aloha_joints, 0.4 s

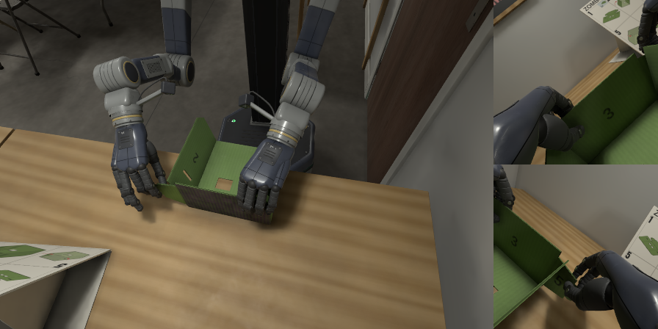R joints 5 40 -4 82 21 -72 -7, 651 -151 71, 22 22 -95, 95 18 26, 1, tips 28 50 120, 21 75 125, 4 56 126, -12 107 122, -28 105 102. L joints -21 41 19 79 8 -58 -22, 679 59 81, 41 -16 -90, -84 32 -44, 0, tips 16 -41 123, 21 -56 125, 4 -52 124, -12 -51 122, -28 -52 109. Torso joints 462. Base. Camera 921 129 601, -54 -15 -83, -16 99 -7
[-0.374, 0.711, 0.336, 1.381, 0.137, -1.015, -0.377, 0.00, 0.016, -0.041, 0.123, 0.021, -0.056, 0.125, 0.004, -0.052, 0.124, -0.012, -0.051, 0.122, -0.028, -0.052, 0.109, 0.096, 0.699, -0.069, 1.435, 0.367, -1.260, -0.116, 0.01, 0.028, 0.050, 0.120, 0.021, 0.075, 0.125, 0.004, 0.056, 0.126, -0.012, 0.107, 0.122, -0.028, 0.105, 0.102, 0.462, 0.000, 0.000, 0.000]

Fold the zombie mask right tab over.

[-0.372, 0.700, 0.337, 1.370, 0.152, -0.992, -0.393, 0.00, 0.016, -0.069, 0.110, 0.019, -0.036, 0.116, 0.005, -0.045, 0.120, -0.012, -0.050, 0.122, -0.028, -0.052, 0.109, -0.021, 0.648, -0.090, 1.521, 0.014, -1.243, 0.274, 0.00, 0.028, 0.051, 0.119, 0.021, 0.076, 0.125, 0.004, 0.049, 0.124, -0.012, 0.107, 0.122, -0.028, 0.105, 0.102, 0.462, 0.000, 0.000, 0.000]
